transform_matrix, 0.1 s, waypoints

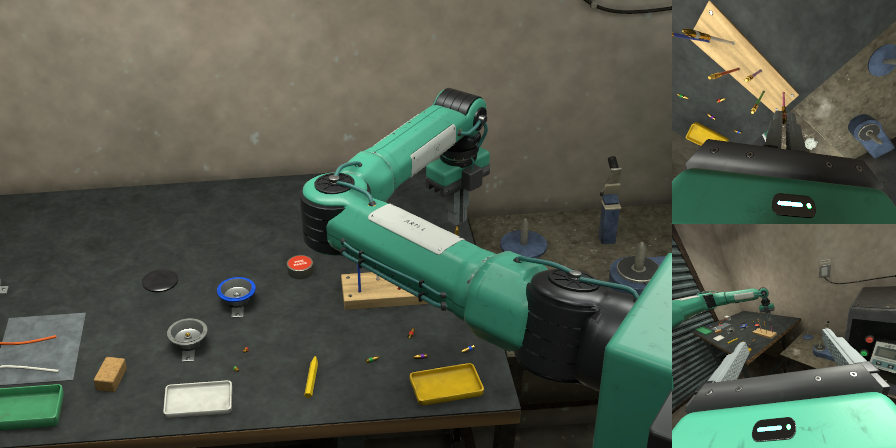R 467 -105 394, 29 96 -7, 96 -28 4, 110. L 537 636 152, 0 -1 -100, 95 -31 0, 7. Camera -932 -113 1280, 68 47 -57, 54 -84 -4
right matrix: -0.016 0.958 0.286 0.467 0.080 -0.283 0.956 -0.105 0.997 0.038 -0.072 0.394; gripper: 0.110
left matrix: 0.308 0.951 0.003 0.537 0.951 -0.308 -0.007 0.636 -0.005 0.005 -1.000 0.152; gripper: 0.007

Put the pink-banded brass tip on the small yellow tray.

right matrix: -0.017 0.958 0.286 0.467 0.079 -0.284 0.956 -0.105 0.997 0.039 -0.071 0.393
left matrix: -0.183 0.983 0.005 0.536 0.983 0.183 -0.005 0.636 -0.006 0.003 -1.000 0.151; gripper: 0.000
